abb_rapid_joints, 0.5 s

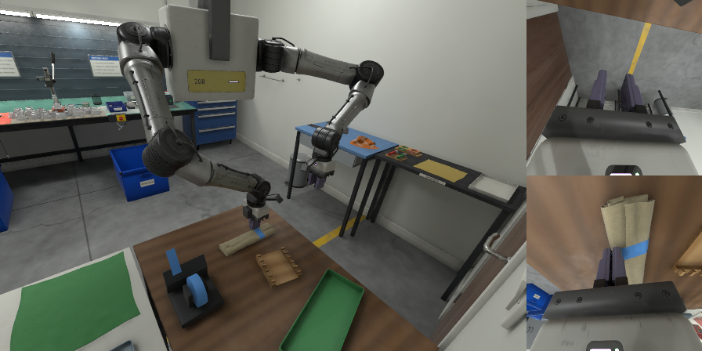R joints 55 2 -118 82 53 -62 -1, 326 61 36, 2 0 -100, 98 18 2, 1. L joints 83 56 -124 119 64 -59 -10, 379 280 209, 0 0 -100, -99 -14 0, 25. Torso joints 570. Base. Camera 938 -286 644, -75 45 -48, 47 88 8
T_ROB_R: MoveAbsJ [54.8,1.8,-117.9,82.0,52.7,-61.6,-1.2], vmax, fine, tool0;
T_ROB_R: g_MoveTo 1.5;
T_ROB_L: MoveAbsJ [82.9,55.6,-123.6,119.2,64.2,-58.8,-9.8], vmax, fine, tool0;
T_ROB_L: g_MoveTo 24.9;
Set_torso [570.3];
Set_base [0.0,0.0,0.0];

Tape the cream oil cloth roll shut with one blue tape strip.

T_ROB_R: MoveAbsJ [53.7,0.8,-116.1,76.0,62.9,-61.3,-10.8], vmax, fine, tool0;
T_ROB_R: g_MoveTo 0.0;
T_ROB_L: MoveAbsJ [82.9,55.6,-123.6,119.3,64.2,-58.8,-9.8], vmax, fine, tool0;
Set_base [-0.1,0.0,0.0];
